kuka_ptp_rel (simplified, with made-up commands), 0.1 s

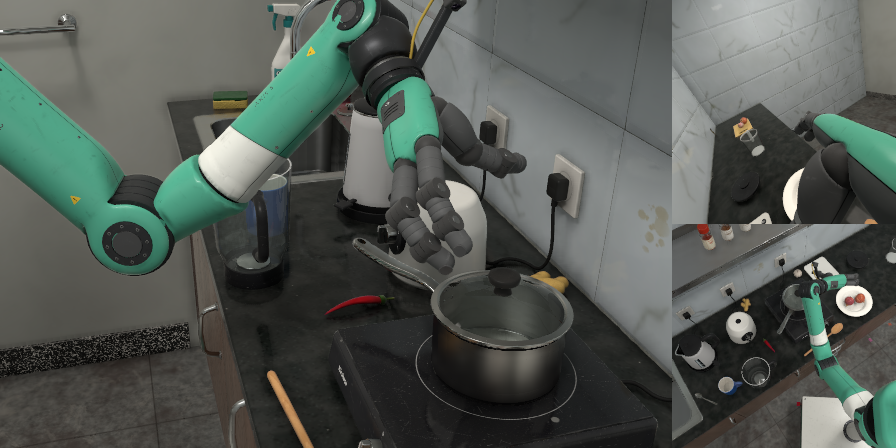R joints 68 36 101 -55 -100 106, 156 -700 1211, -5 -78 -62, -100 8 -2, 119, tips 21 -44 130, 30 160 130, 6 160 132. Camera -536 -805 1544, 83 33 -45, 37 -93 0

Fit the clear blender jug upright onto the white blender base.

PTP_REL {A1 -1.15, A2 -1.37, A3 1.63, A4 -1.66, A5 0.44, A6 -1.42}
